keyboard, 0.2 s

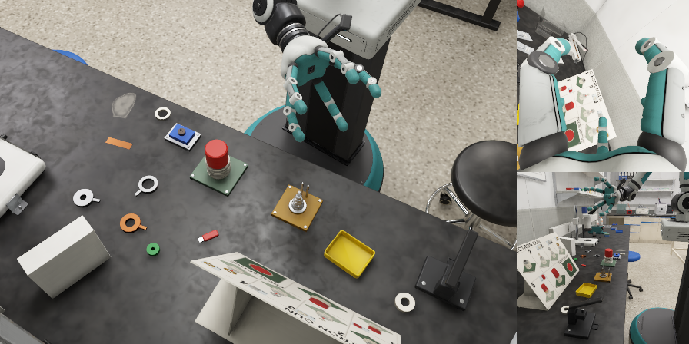R 125 687 576, 40 12 -91, -92 9 -39, 146, tips 0 -81 147, 77 -25 147, 48 65 147, -48 65 147, -77 -25 147. Base. Camera 1153, -1 84 54, 100 1 0

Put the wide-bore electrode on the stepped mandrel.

> a44 f24 s3 i3 q1 j6 x17 thumb 0 4 0 index -7 2 0 middle -4 -5 0 ring 4 -5 0 little 7 2 0
